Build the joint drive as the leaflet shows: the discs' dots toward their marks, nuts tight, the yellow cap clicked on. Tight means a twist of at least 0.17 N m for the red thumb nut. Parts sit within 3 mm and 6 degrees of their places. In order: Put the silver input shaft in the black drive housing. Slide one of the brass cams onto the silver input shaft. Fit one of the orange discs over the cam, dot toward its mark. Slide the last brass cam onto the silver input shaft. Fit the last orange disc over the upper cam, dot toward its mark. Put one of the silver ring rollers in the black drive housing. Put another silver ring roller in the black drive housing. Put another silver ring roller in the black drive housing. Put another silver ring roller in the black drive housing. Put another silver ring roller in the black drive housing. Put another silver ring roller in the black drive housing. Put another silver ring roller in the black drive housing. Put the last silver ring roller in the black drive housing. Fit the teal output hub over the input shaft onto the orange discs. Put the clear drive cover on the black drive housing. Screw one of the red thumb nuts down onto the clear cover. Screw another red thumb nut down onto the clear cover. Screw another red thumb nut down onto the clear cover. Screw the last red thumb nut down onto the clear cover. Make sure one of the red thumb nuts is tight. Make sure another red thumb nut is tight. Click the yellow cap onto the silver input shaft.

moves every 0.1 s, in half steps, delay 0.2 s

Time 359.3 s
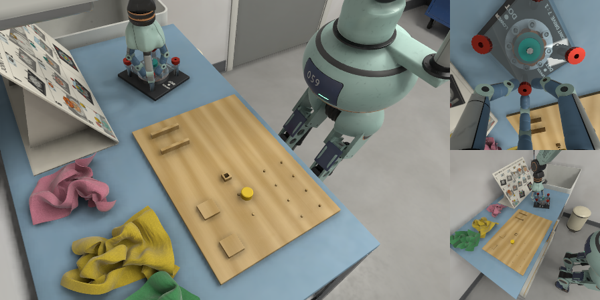C551 R455637426501600500595500469024t500481647i518510646m483510646e520518436

R500500500500534500500t500508497i491495496m509495496
R500500500500568500500t500516493i483491490m516490490
R500500500500602500500t500519490i478488486m521486486
R500500500500618500500
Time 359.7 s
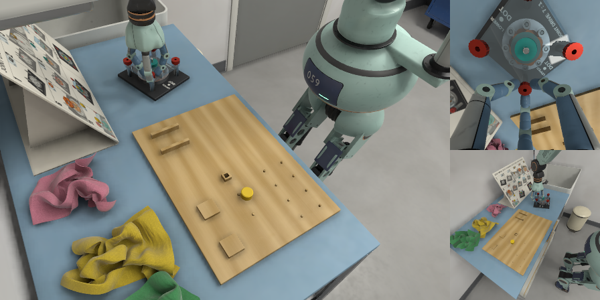C551 R455637426501600500591500458020t500482647i516509647m484510646e520518436

R500500500500618500500t500517491m519486487
R500500500500622500500m518485487
R500498500500622500500
R500498500500618500500
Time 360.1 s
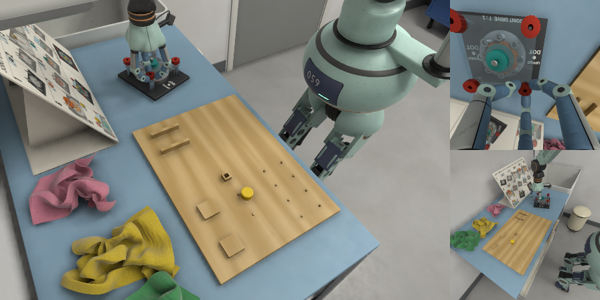C551 R455637426500600500531500405017t500484646i514508646m486510646e520518436

R500500500500620500500
R498500501500622500500
R498498501500618500500
R498498501500620500500
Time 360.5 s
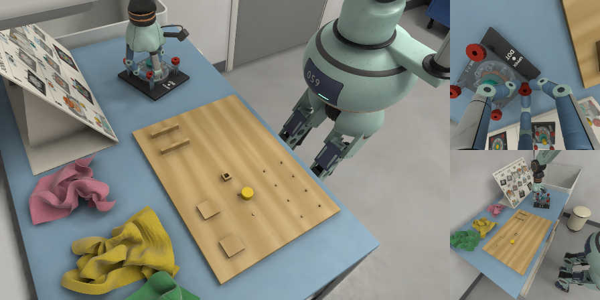C551 R455638426500600501444501417017t500484646i514508646m486510645e520518436

R500498500500620500500i479490487m517484487
R500498500500620500500
R499498503500618500500
R499498503500620500500
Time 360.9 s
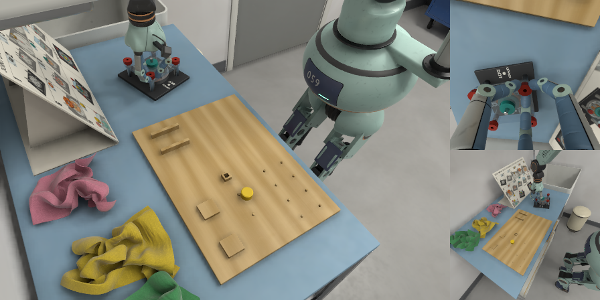C551 R455637426501600501400501492017t500484646i514507646m486510645e520518436

R501498502500616500500
R501498502501592502500
R501498502501566502500
R501498502500554500500
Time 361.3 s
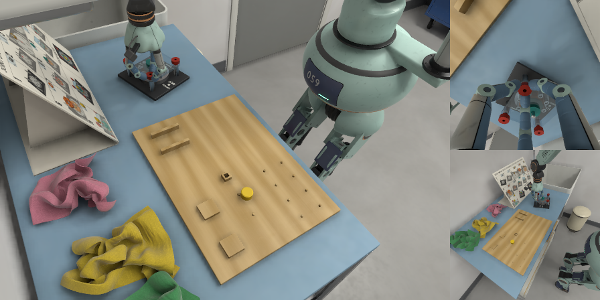C551 R454638426501600501430500571017t500484646i514508646m486509645e520518436

R501498502500550500500
R501498502500550500500
R503498501500552500500i480491488m517484488
R503498501500552500500
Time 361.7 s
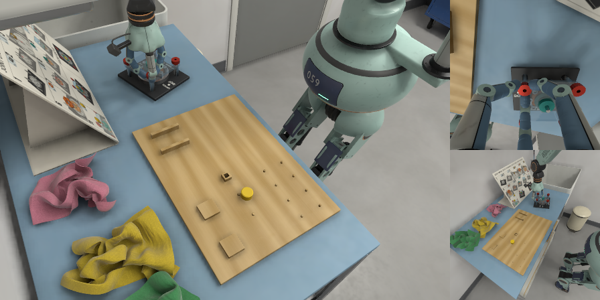C551 R454638426501600501468500595017t500483646i514508645m485509645e520518436

R501498502500548500500
R503498501500530500500
R503498501500512500500
hold
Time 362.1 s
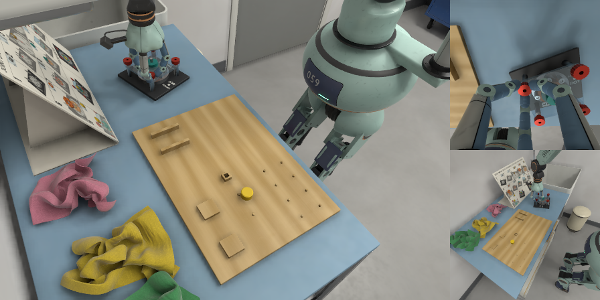C551 R454638426501600500505500600017t500483646i513508645m485508646e520518436

hold
R503498501500542500500
R503498501500576500500i481489488m518484487
R502498499500558500500
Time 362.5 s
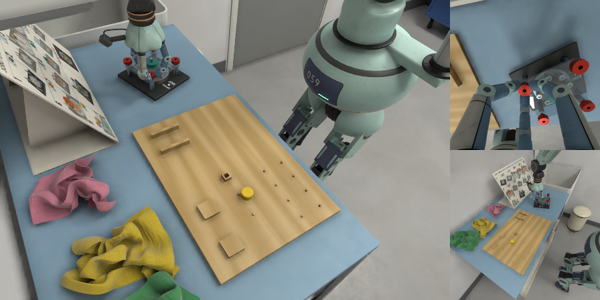C551 R454638426500600500511500599017t500483646i513508645m485508646e520518436

hold
hold
hold
R502498499500542500500
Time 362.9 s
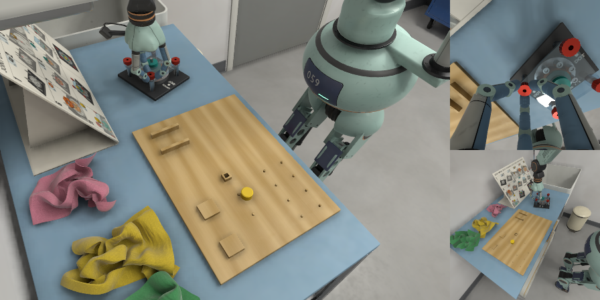C551 R454638426500600500547500588017t500483646i513508645m485508646e520518436

R502498499500578500500
R502498499500560500500
hold
hold
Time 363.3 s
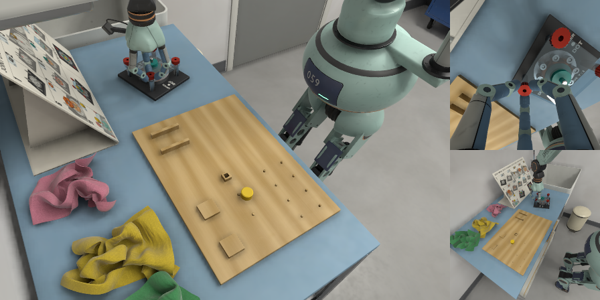C551 R454638426500600500570500572017t500483646i514508645m485508646e520518436

hold
R502498499502528499500
R502498499502550499500
R502498499500536500500
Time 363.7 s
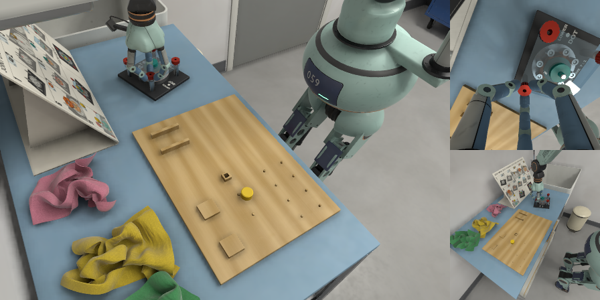C551 R454638426500600500577500564017t500483646i514508645m485508646e520518436

hold
R500498500500502500500i482490489
hold
Rt500513493i486492492m514488491
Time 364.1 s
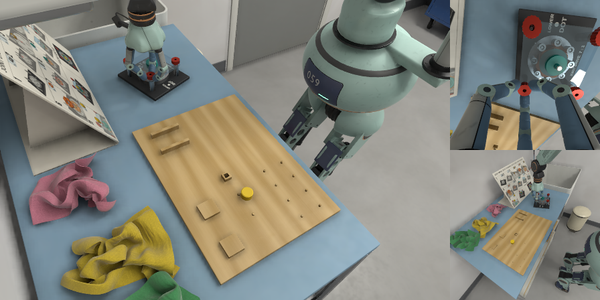C551 R454638426500600501590500544017t500483646i514507645m485508646e520518436

Rt500505498i495497498m505496498
Rt500499500i501500500m499500500
Rt500497500i503502500m497501500
Rt500496500i504502500m496502500
hold
R500500500500498500500t500497500i503502500m498501500
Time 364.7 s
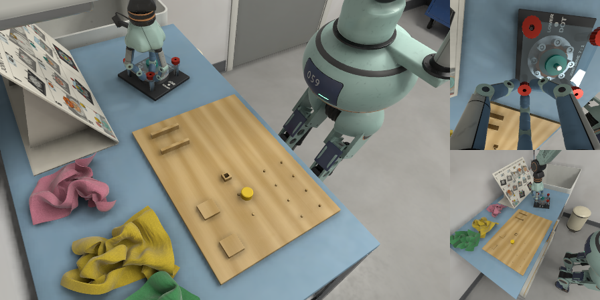C551 R454637426500600501590499544023t500480647i516509646m483510646e520518436

R500500500500492500500m499501500
R500500500500480500500t500498500i502502500m499501500
R500500500500442500500
R500500500500402500500
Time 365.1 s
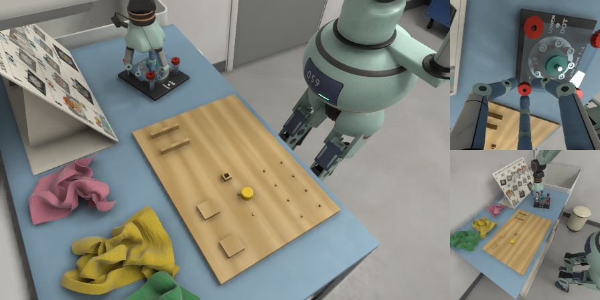C551 R454637426500600501588499548029t500477646i519511646m480511646e520518436

R500500500500382500500
R500500500500380500500
R500500500500380500500
R500500500500380500500
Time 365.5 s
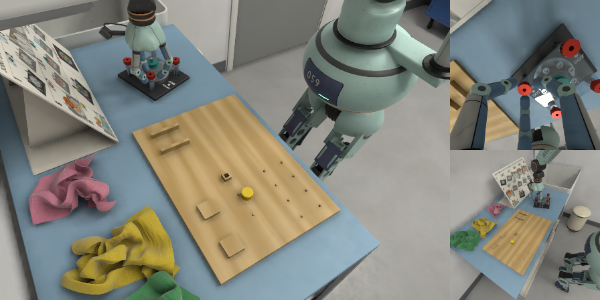C551 R454637426500600501534499594031t500476647i520512646m480512646e520518436

R500500500500380500500
R500500500500380500500
R500500500500380500500
R500500500500380500500
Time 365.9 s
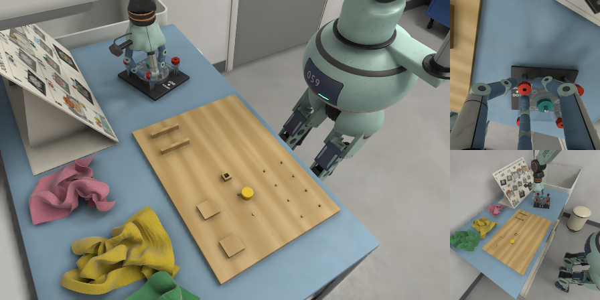C551 R454637426500600501448499586031t500476647i520512646m480512646e520518436

R500500500500380500500
R500500500502380499500
R500500500502380499500
R500500500500380500500
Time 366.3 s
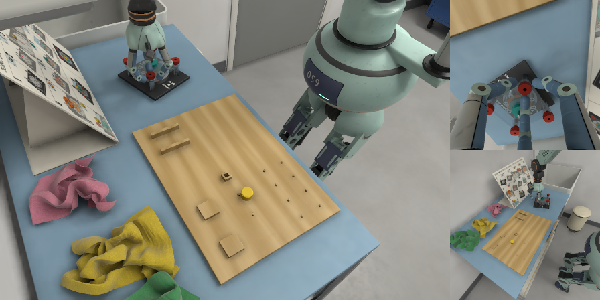C551 R454637426500600500401500512031t500476647i520512646m480512646e520518436

R500500500500382500500
R500500500500380500500
R500500500500380500500
R500500500500384500500
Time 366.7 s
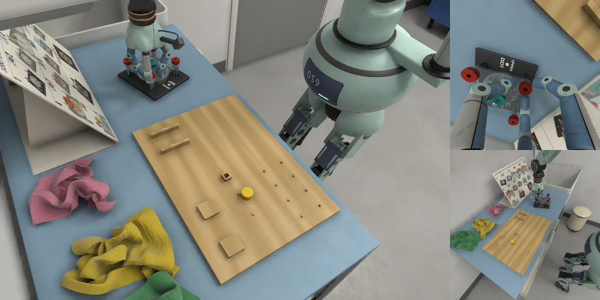C551 R455637426500600500428500431031t500476647i520512646m480512646e520518436

R500500500502402499500
R500500500502424499500
R500500500500458500500
hold
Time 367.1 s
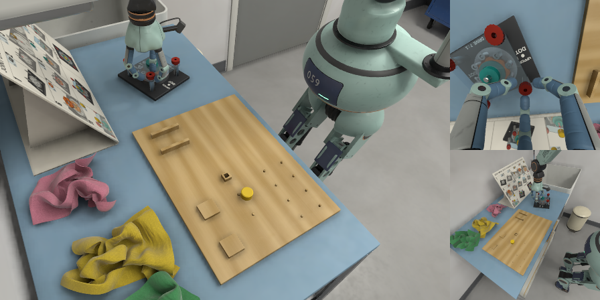C551 R455637426500600501498501400031t500476647i520512646m480512646e520518436

R500500500
R500500500500500500500
hold
hold
Rt500505500i497498500m504498500
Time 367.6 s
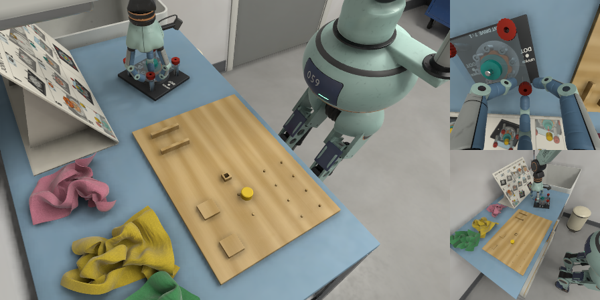C551 R455637426500600500511500401031t500476647i520512646m480512646e520518436

R500500500500502500500
Rt500505500
R499500498500502500500t500505500i497498500m504498500
Ri497498500m504498500
R500500500500504500500t500501500i497498500
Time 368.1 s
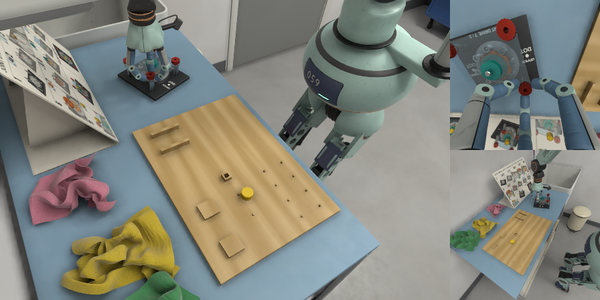C551 R455637426500600500510500400023t500481647i517510646m483510646e520518436

R500500500500512500500t500504498i497498499m504498498
R500502500500524500500t500511495i489494494m512493493
R500502500500536500500t500517491i481489488m520488487
R502500499500546500500t500519490i478489486m521486486
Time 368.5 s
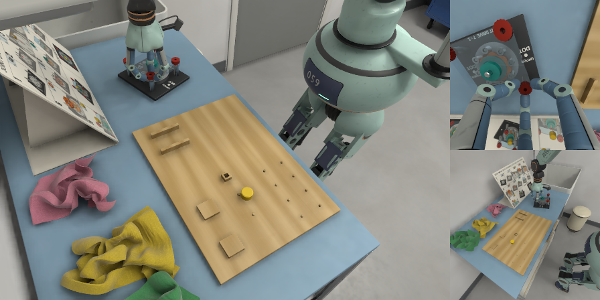C551 R454637426500600501503501400020t500483647i516509647m485509647e520518436

R502500499500550500500
R502498499500544500500t500517491i478491487
R500498500500528500500
hold
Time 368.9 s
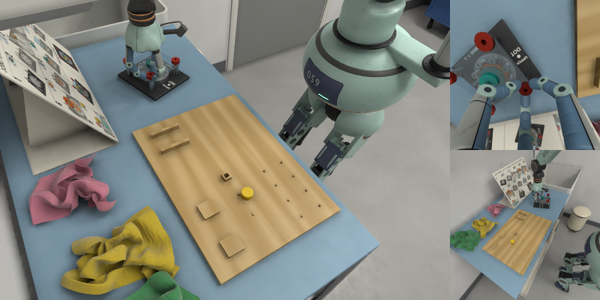C551 R454638426500600501470501405017t500484646i516507645m486509646e520518436

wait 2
Ri477492487m519486487
R501498497
hold
Ri477493487m519485487
hold
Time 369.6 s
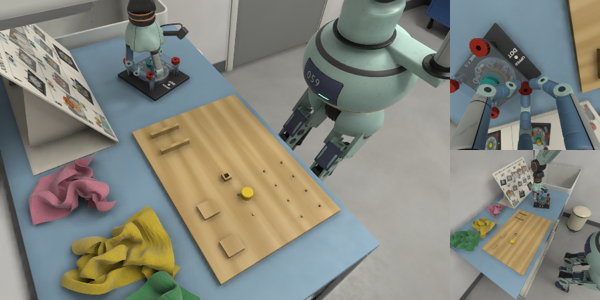C551 R454637426500600501463501407017t500484646i516507645m486509646e520518436

hold
R502498499500528500500
R502498499500550500500
R501498497500538500500i476493487
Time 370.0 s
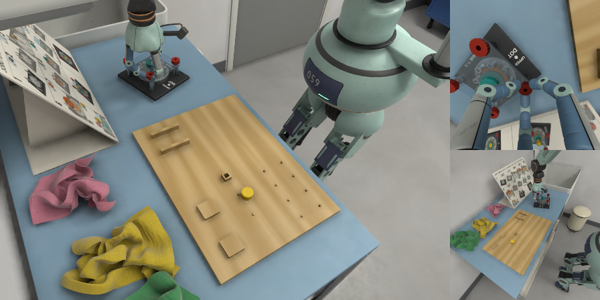C551 R454637426500600501460501408017t500484646i516507645m486509646e520518436

hold
hold
hold
R499498498500516500500
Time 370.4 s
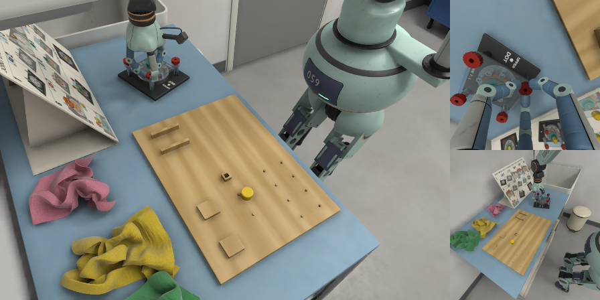C551 R455637426500600501442501419017t500484646i516507645m486509646e520518436

R499498498500530500500i476495487m519485487
R499498498500522500500
hold
Ri475495487m518484487
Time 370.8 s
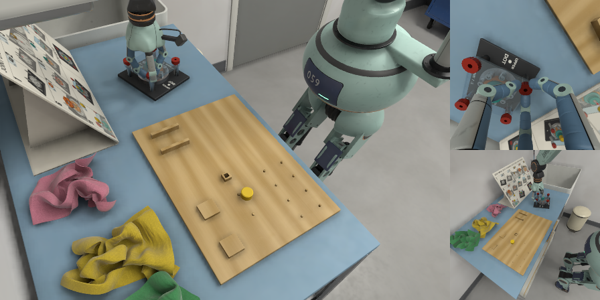C551 R455637426501600501432501427017t500484646i516507645m486509646e520518436

R499498498498502501500
hold
hold
R499498498500516500500i474496486m518483487
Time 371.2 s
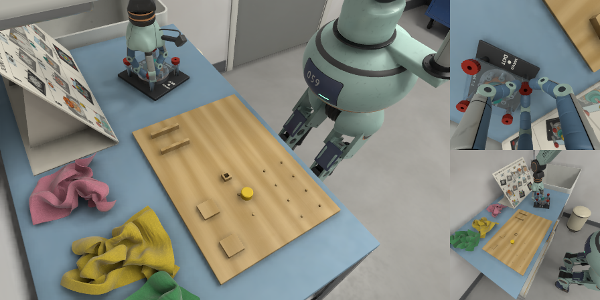C551 R455637426501600500431501428017t500484646i516507645m486509646e520518436

R499498498500530500500
R499498498500524500500
hold
hold
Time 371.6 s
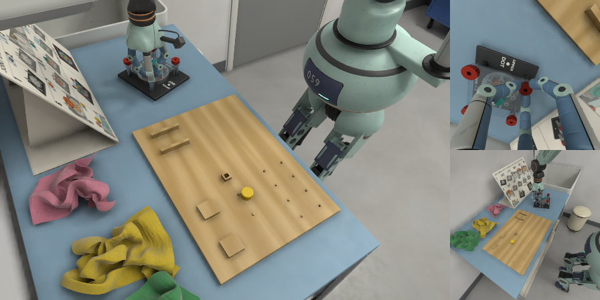C551 R455637426501600500423501437017t500484646i516507645m486509646e520518436

R499498498500516500500
R499498498500530500500t501517491i474497486
R499498498500524500500
Rt501516491i473498486m517482486
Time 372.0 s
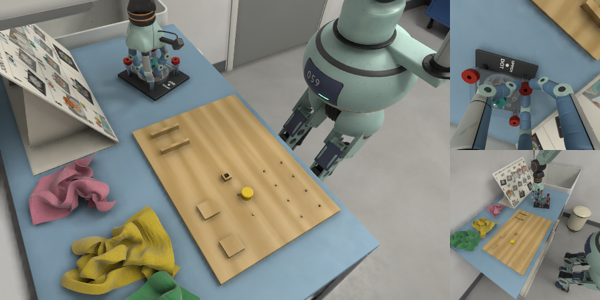C551 R455637426501600501417501444017t500485646i516507645m486509646e520518436

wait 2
Rt500509496i487496494m509491494
Rt500500501i500499500m501500500
Rt500498500i502501500m498501500
Rt500496500i503504500m496502500
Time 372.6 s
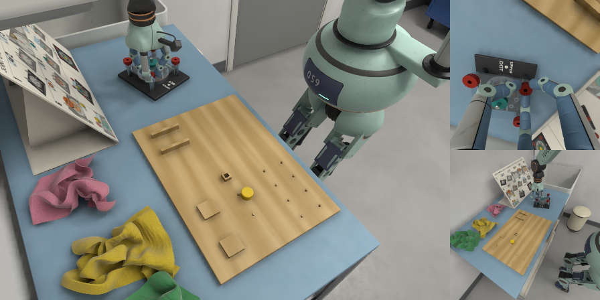C551 R455637426501600501414501449018t500484646i516507646m486509646e520518436

Rt500493499i504506500m494502500
Rt500493499i504506500m494502500
Rt500495500i502503501
hold
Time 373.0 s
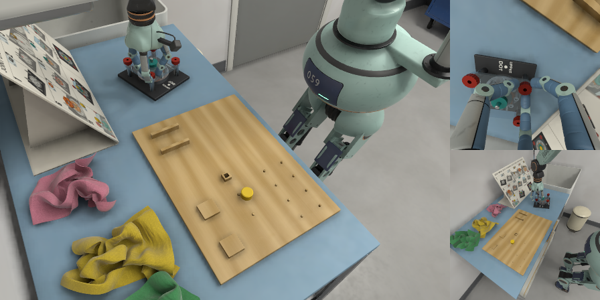C551 R455637426501600501414501450026t500480646i519509646m483511646e520518436

hold
hold
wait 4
R499486503
R494472505
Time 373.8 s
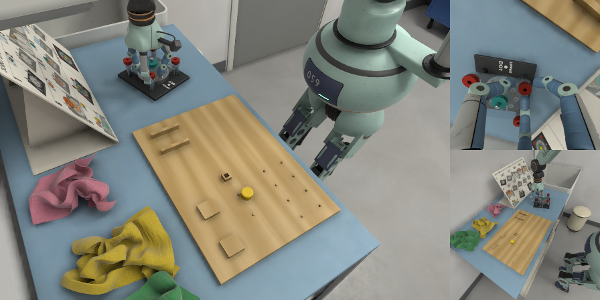C551 R455637426501600501414501450034t500475646i522512647m478513646e520518436

R475470522
R452476539
R435486552
R432500556
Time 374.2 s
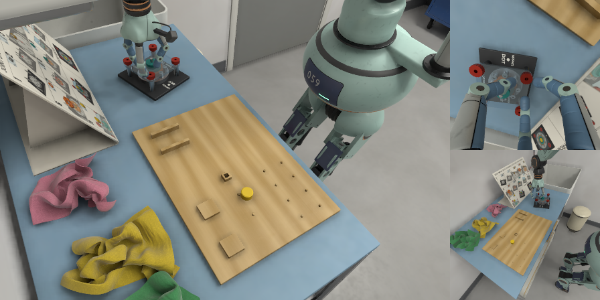C551 R451632429501600501414501450034t500475646i522512647m478513646e520517438

R445518545
R462530531
R481528515
R493522504
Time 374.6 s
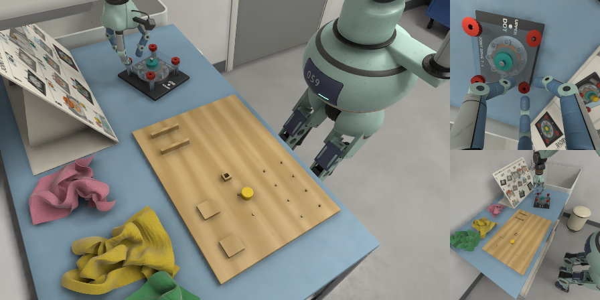C551 R438634440502600500413502450034t500475646i522512647m478513646e513526443

R500512500
hold
hold
hold
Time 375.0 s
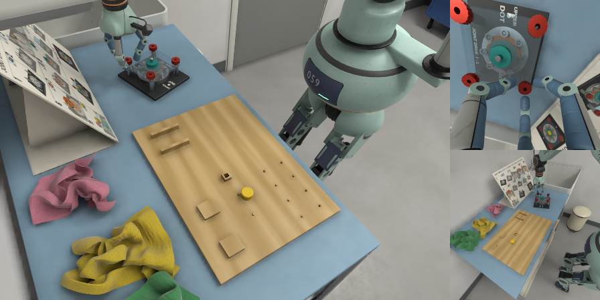C551 R437637441501600501413501450034t500475646i522512647m478513646e511530444

Rt500510500i495498500m509495500
R502500499
R502502499501502502500t500505500i495497500m505497500
Rt500501500i495497500m504498500
R500500500500502500500t500501499i499499499m501499499
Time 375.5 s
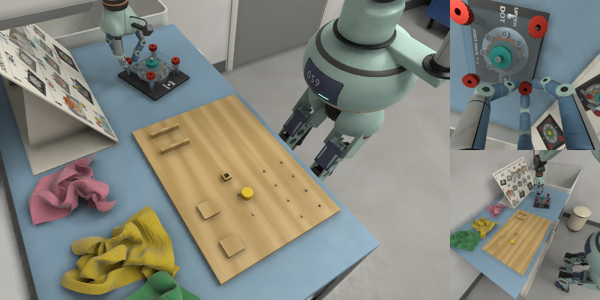C551 R437637441501600501413501450022t500482647i518511647m484509647e511530444

R500500500499504498500t500509496i491495495m510494495
R500500500500514500500t500514494i485491491m516490491
R500500500500528500500
R500500500500546500500i485492492
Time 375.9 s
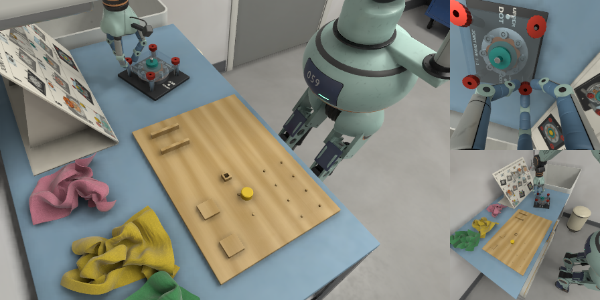C551 R437638441501600501412501453019t500483646i516509646m485509646e511529444

R499500498500558500500
R499498498500564500500t500514493i481494490m515487490
R501498497498564501500t500516492i477494488m516485489
R499500498498556501500t500518490i475494486m516482487
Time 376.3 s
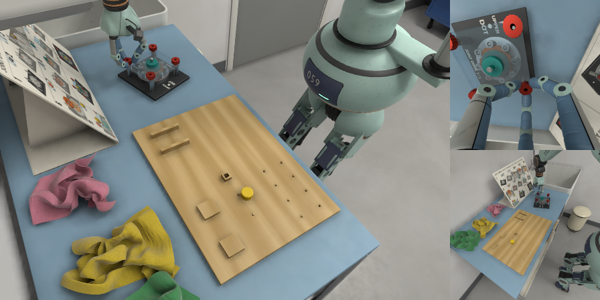C551 R437638441501600501401501487018t500484646i518506646m488511646e511530444

R500500500500546500500t500515492i479497490m513481489
R500498500500526500500t500517491i478498489m514478487
Ri477499489m514476486
Ri476500489m513475486
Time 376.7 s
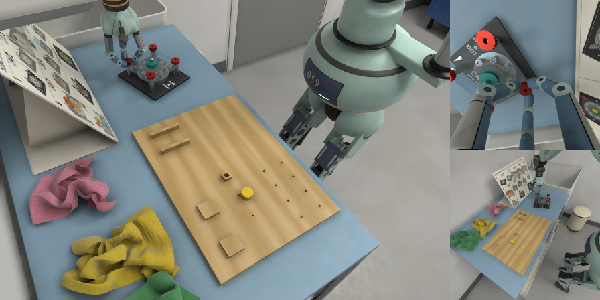C551 R437638441501600500403501524017t500484646i516504645m490514645e511530444

Rm513474486
Ri476501489m512473486
hold
Rt501517491i476502489m512472485
R501498502
hold
Rt501518491i476503489m512472485
R501498502
hold
R501498502500516500500
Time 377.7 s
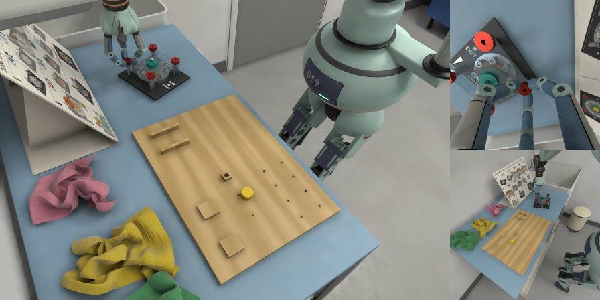C551 R437637440500600500403500525017t500484646i515506645m489513646e511529444

R501498502500538500500
R501498502500540500500
R501498502500524500500
Rt501519490i476502489
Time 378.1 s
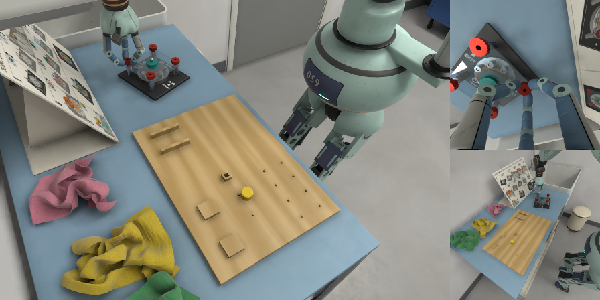C551 R437637440500600500408500540017t500483646i515507645m489512646e511529444

hold
hold
Rt501510495i493494496m509489494
Rt500501500i513492504m500502500
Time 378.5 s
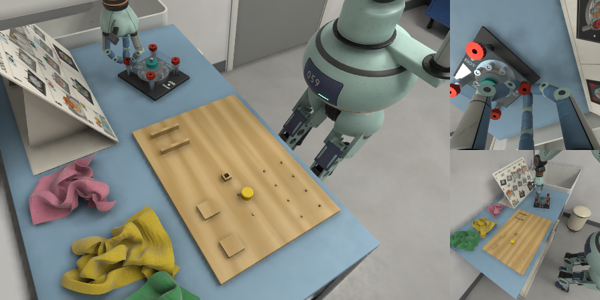C551 R437637441501600500411500545017t500483647i503516642m490512645e511529444

Rt500497500i521496508m499506501
Rt500496500i522497508m496506501
Rt500493499i525499507m494506500
Rt500494499i528500507m494504500
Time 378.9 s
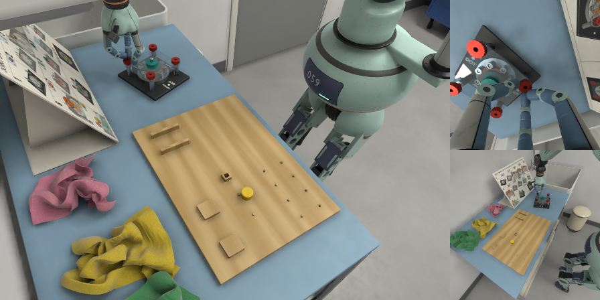C551 R437637442500600500411500546017t500480647i500513639m487509646e511529444

Rt500496500i529500507m495502501
Rt500499500i512501503m496500501
Ri499500500
Ri493499499
